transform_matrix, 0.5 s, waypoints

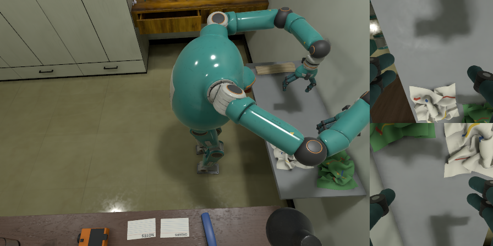R 499 -289 1013, -1 9 -100, -100 0 1, 90, tips 0 -54 146, 12 53 146, -12 53 146. L 406 -54 1025, -1 -1 -100, 98 -22 0, 90, tips 0 54 146, 12 -53 147, -12 -53 147. Base. Camera -124 -741 1840, -3 53 -85, 100 -2 -5
right matrix: -0.004 -1.000 -0.007 0.499 -0.996 0.003 0.093 -0.289 -0.093 0.008 -0.996 1.013; gripper: 0.090; thumb: 0.000 -0.054 0.146; index: 0.012 0.053 0.146; middle: -0.012 0.053 0.146
left matrix: 0.221 0.975 -0.007 0.406 0.975 -0.221 -0.007 -0.054 -0.009 -0.005 -1.000 1.025; gripper: 0.090; thumb: 0.000 0.054 0.146; index: 0.012 -0.053 0.147; middle: -0.012 -0.053 0.147
base: 0.000 0.000 0.000

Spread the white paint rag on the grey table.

right matrix: -0.002 -1.000 -0.012 0.508 -1.000 0.002 0.005 -0.314 -0.005 0.012 -1.000 1.030; gripper: 0.091; thumb: 0.000 -0.055 0.145; middle: -0.012 0.053 0.147
left matrix: 0.003 1.000 -0.007 0.406 1.000 -0.003 -0.017 -0.146 -0.017 -0.007 -1.000 1.025
